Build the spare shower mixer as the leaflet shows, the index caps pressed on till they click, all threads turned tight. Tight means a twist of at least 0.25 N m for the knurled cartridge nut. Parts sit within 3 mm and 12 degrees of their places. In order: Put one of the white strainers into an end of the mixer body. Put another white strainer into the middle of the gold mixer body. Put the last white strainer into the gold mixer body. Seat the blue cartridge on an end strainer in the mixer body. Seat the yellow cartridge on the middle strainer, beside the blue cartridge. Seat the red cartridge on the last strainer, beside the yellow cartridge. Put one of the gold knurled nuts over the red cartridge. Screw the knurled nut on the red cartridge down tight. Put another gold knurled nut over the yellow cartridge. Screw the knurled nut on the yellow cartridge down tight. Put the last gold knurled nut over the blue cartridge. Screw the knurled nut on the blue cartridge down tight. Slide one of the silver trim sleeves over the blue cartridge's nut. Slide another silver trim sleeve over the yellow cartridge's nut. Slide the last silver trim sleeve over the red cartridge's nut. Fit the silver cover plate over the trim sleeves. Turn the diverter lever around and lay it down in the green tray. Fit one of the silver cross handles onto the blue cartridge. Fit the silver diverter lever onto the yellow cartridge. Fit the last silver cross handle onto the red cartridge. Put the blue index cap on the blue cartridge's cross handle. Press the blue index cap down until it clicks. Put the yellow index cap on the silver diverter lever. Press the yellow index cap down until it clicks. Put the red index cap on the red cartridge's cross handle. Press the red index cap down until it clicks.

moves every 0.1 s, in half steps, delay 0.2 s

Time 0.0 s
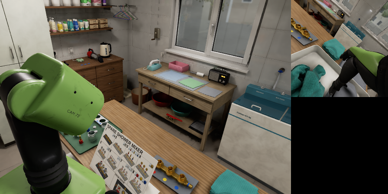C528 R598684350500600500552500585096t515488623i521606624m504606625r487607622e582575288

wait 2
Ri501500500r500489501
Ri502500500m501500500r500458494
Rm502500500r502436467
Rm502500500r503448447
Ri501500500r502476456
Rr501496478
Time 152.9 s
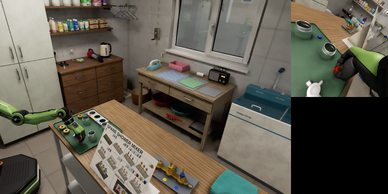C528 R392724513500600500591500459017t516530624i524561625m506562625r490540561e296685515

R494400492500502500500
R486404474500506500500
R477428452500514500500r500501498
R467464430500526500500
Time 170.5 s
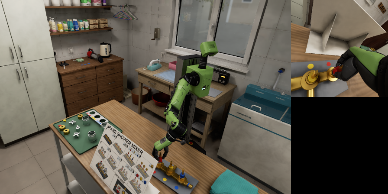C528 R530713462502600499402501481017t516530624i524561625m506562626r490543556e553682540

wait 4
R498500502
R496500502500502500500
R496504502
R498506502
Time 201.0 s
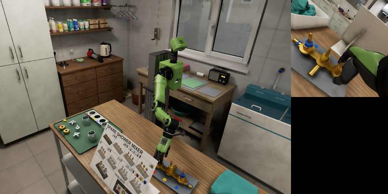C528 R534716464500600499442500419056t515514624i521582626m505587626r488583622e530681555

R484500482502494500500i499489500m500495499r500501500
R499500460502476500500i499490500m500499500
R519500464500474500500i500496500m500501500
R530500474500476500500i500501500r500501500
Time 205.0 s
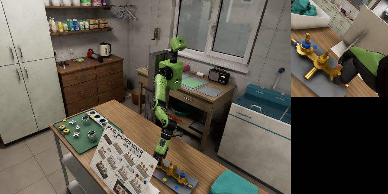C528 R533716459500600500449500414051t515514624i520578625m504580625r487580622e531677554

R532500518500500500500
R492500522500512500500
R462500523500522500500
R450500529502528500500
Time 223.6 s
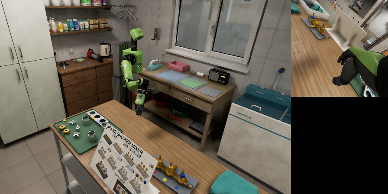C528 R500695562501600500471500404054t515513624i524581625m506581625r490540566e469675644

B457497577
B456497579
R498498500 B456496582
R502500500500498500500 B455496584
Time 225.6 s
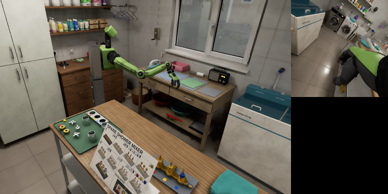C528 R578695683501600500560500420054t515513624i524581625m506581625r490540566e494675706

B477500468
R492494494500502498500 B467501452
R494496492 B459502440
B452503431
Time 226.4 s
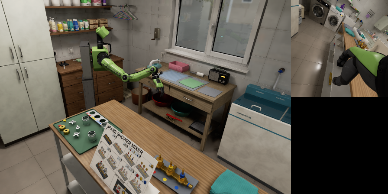C528 R531695635500600499541499409054t515513624i524581625m506581625r490540566e454675676

B443505421
B446505427
B451504435
B458504445
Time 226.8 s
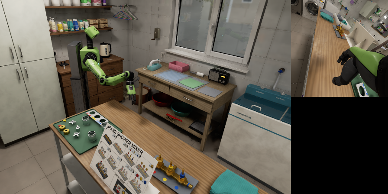C528 R471695596501600500519499402054t515513624i524581625m506581625r490540566e406675655

R504500504 B466503456
B475502469
R508502504 B484502483
B494502492
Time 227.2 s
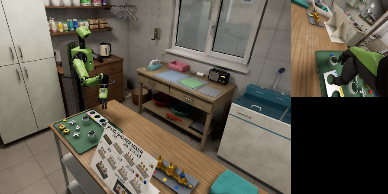C528 R421694578501600499501499400054t515513624i524581625m506581625r490540566e368675646

R506502502 B502502490
R504502502 B507502475
R498500498 B510501456
B513501442
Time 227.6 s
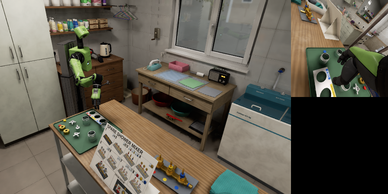C528 R412694575501600499497499400054t515513624i524581625m506581625r490540566e360675646

R494500496502500500500 B515501433
B516500428
B516500427
B514500433
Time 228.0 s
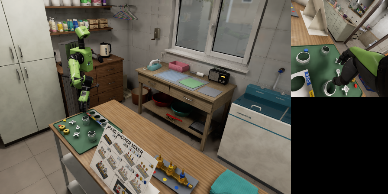C528 R388695562500600500483500402054t515513624i524581625m506581625r490540566e347675639

B512501443
B509501457
R504498502 B506501474
hold
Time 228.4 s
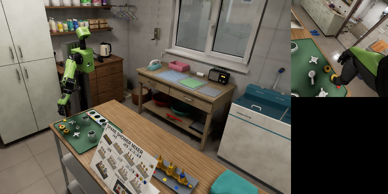C528 R354695550500600500465500407054t515513624i524581625m506581625r490540566e329674633

R504498504
hold
hold
hold
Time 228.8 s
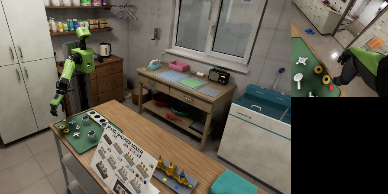C528 R346695548501600500460500408054t515513624i524581625m506581625r490540566e325674633

hold
hold
hold
R500500500
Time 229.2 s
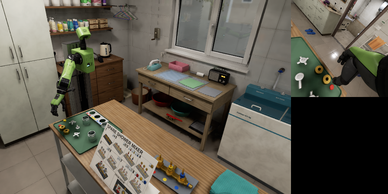C528 R347695548500600500460500408054t515513624i524581625m506581625r490540566e325675633

hold
R498506502500502500500 B500500500
R490516506500508500500
R488534506500512500500
R494552504500510500500
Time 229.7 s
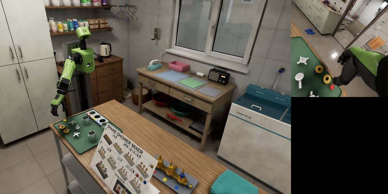C528 R347696549500600500459500409054t515513624i524581625m506581625r490540566e325675633

R500568502500506500500
R500580500500504500500
R500582500500504500500
R500578500
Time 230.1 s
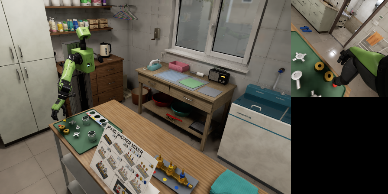C528 R345708549500600500453500412054t515513624i524581625m506581625r490540566e323680634

R502566500500498500500
R502554500
R500540502
R500524500
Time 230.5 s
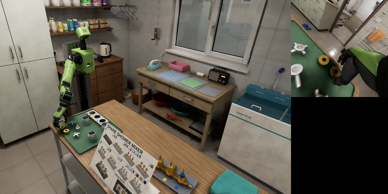C528 R345724549500600500453500412054t515513624i524581625m506581625r490540566e323685637

R500512500
R502504500
R502502502
hold
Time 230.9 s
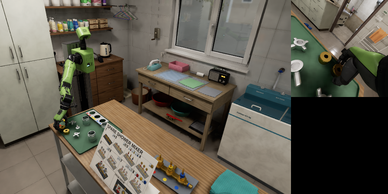C528 R345728549500600500453500412054t515513624i524581625m506581625r490540566e323687638

R500500500
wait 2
R498498500t500502500i500499500m500499500
Rt500506500i499497500m500497499r500500499
Rt500504500i500497500m500497500r500500501
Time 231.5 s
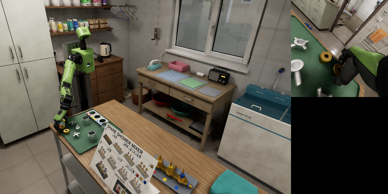C528 R345729549500600500453500412054t515513624i524581625m506581625r490540566e323687638

R500500500t500504500i500495500m500495500r500500501
Rt500504500i500495500m500496500r500500501
Ri500495500m500495500
Rt499503500i500495500m500495500
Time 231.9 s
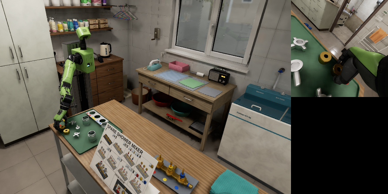C528 R345729549500600500453500412045t515517624i524577625m506577625r490540566e323687638

Rt499503500i500495500m500495500
Rt500499500i500498500m500501500
Rt501506499m500498499r500500499
Rt501513498i499496499m500495498r500500497
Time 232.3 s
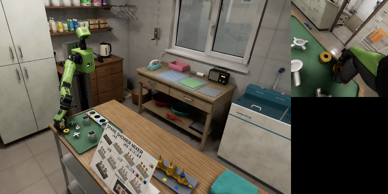C528 R345729549500600500453500412038t515519624i524572625m506572625r490540567e323687638

R500498500t502518496i499493498m500492497
R500486500t501516497i499492498m500492498r500500497
R500468500500502500500t501516497i499491498m500491498r500500497
R500450502
R500434502r500500497
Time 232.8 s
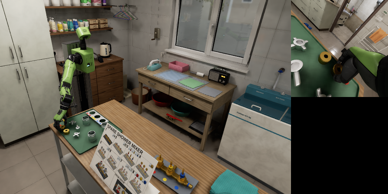C528 R345728549500600500453500412036t515521624i524572625m506572625r490540564e323687638

R500414500r500500497
R500402500500496500500
R510400504500490500500t501517496r500501497
R524410508500484500500
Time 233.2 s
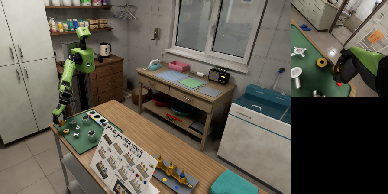C528 R345714549500600500452500412036t515521624i524571625m506572625r490540560e323683636

R554440515500476500500
R582472521500468500500r500501499
R598492525500464500500
R600498525500464500500
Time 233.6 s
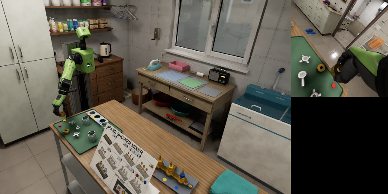C528 R351696551500600500463500407036t515521624i524571625m506572625r490541557e326677634

R600500525500464500500r500501499
R600498523500464500500
R592498523500468500500
R582498521500472498500
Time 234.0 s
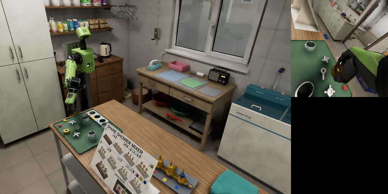C528 R372695556500600500489500401036t515521624i524571625m506572625r490542556e337679636

R566498515500478498500
R550498511500484500500
R528498506500490500500
R512500502
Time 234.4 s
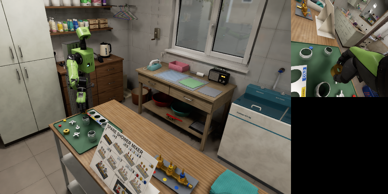C528 R389695561500600500510500401036t515521624i524571625m506572625r490543556e346678639

hold
hold
hold
B501500505
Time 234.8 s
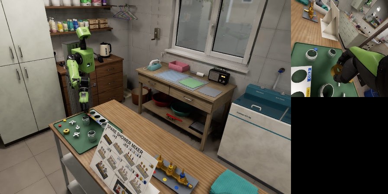C528 R393695562500600500515500401036t515521624i524571625m506572625r490543556e348677639

B503500513
B505500523
R504500502 B507500532
B509500541
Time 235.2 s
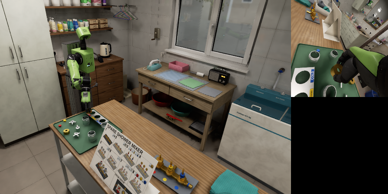C528 R398695563500600500517500402036t515521624i524571625m506572625r490543556e351677639

B510500549
R502500502 B511501556
R502498502500500500500 B513501562
B515501567
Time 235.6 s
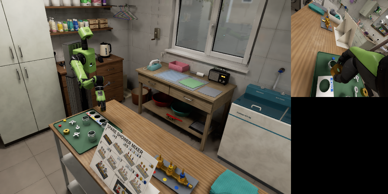C528 R427695572500600500530500405036t515521624i524571625m506572625r490543556e368677641

B515501572
R502500502 B516501576
B517501579
B517501581
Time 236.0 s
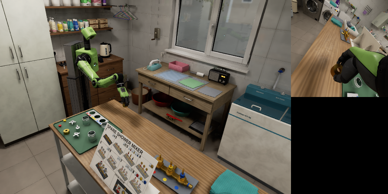C528 R470695594500600500550500413036t515521624i524571625m506572625r490543556e396677648

B517501582
B517502582
B517502580
B516501575
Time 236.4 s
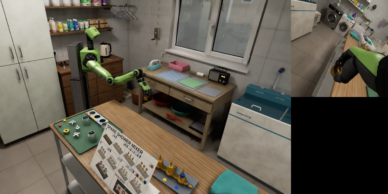C528 R512695630500600500569500428036t515521624i524571625m506572625r490543556e427677665

B515501570
B514501567
B512501562
R500498500 B511501555
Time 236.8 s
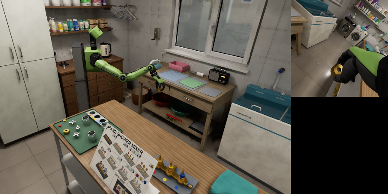C528 R542695671500600500584500445036t515521624i524571625m506572625r490543556e452677686

B509501546
R498498498 B508501538
R498498498 B506501529
B504501520
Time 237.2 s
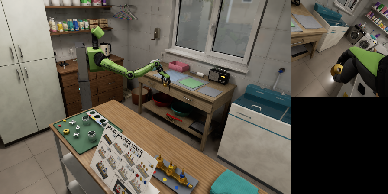C528 R557695703500600500591500459036t515521624i524571625m506572625r490543556e466677705

R500498498 B502501511
R498498496 B502501503
B504501498
B507501494
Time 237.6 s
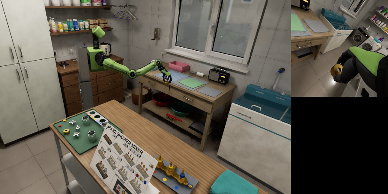C528 R561695713500600500593500463036t515521624i524571625m506572625r490543556e471677713

B512501489
B516500484
B520500480
B524500477
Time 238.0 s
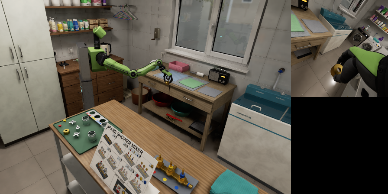C528 R563695712500600500593500462036t515521624i524571625m506572625r490543556e473677713

R500498500 B529500474
R502500500 B532499468
B536499464
B540499462
